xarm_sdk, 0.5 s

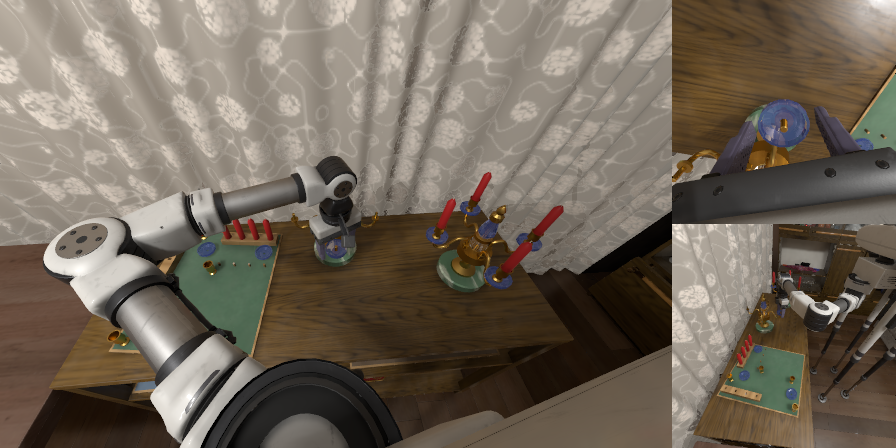R 615 -136 945, 4 -2 -100, -23 97 -3, 71. Base. Camera 246 -23 1444, 66 -20 -73, -29 -96 0
arm.set_servo_cartesian([615.4, -136.4, 944.6, -178.6, 1.8, -166.7])
arm.set_gripper_position(546)
base.move(0.0, 0.0, 0.0)

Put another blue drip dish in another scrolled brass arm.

arm.set_servo_cartesian([629.2, -84.7, 1002.5, -178.5, 1.2, -160.8])
base.move(0.1, 0.0, 0.0)
